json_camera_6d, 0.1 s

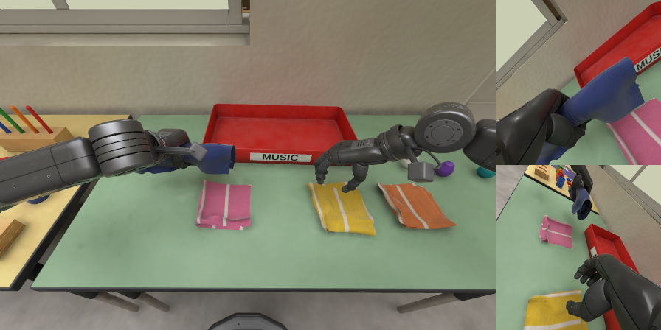R 208 44 488, -4 70 71, -86 -39 33, 41, tips 15 19 125, 21 75 126, 4 75 125, -13 76 122, -28 78 110. L -161 -6 515, 0 54 84, -5 84 -54, 2, tips 17 -42 121, 21 -59 124, 4 -59 123, -13 -59 122, -28 -71 109. Base. Head 0 40. Camera 512, 0 -68 -74
{"right": {"position": [0.208, 0.044, 0.488], "rotation": [-0.503, 0.603, -0.619, -0.863, -0.385, 0.326], "gripper": 0.041, "thumb": [0.015, 0.019, 0.125], "index": [0.021, 0.075, 0.126], "middle": [0.004, 0.075, 0.125], "ring": [-0.013, 0.076, 0.122], "little": [-0.028, 0.078, 0.110]}, "left": {"position": [-0.161, -0.006, 0.515], "rotation": [0.999, 0.039, -0.029, -0.048, 0.842, -0.537], "gripper": 0.002, "thumb": [0.017, -0.042, 0.121], "index": [0.021, -0.059, 0.124], "middle": [0.004, -0.059, 0.123], "ring": [-0.013, -0.059, 0.122], "little": [-0.028, -0.071, 0.109]}, "base": [0.000, 0.000, 0.000], "head": [0.001, 0.698]}

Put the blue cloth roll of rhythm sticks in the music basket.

{"right": {"position": [0.207, 0.044, 0.488], "rotation": [-0.503, 0.603, -0.619, -0.863, -0.385, 0.326], "gripper": 0.042, "thumb": [0.015, 0.019, 0.125], "index": [0.021, 0.075, 0.126], "middle": [0.004, 0.075, 0.125], "ring": [-0.013, 0.076, 0.122], "little": [-0.028, 0.078, 0.110]}, "left": {"position": [-0.162, -0.007, 0.515], "rotation": [0.999, 0.039, -0.029, -0.048, 0.842, -0.537], "gripper": 0.000, "thumb": [0.017, -0.051, 0.117], "index": [0.020, -0.054, 0.122], "middle": [0.004, -0.060, 0.123], "ring": [-0.013, -0.058, 0.122], "little": [-0.028, -0.070, 0.109]}, "base": [0.003, -0.009, 0.000], "head": [0.002, 0.698]}
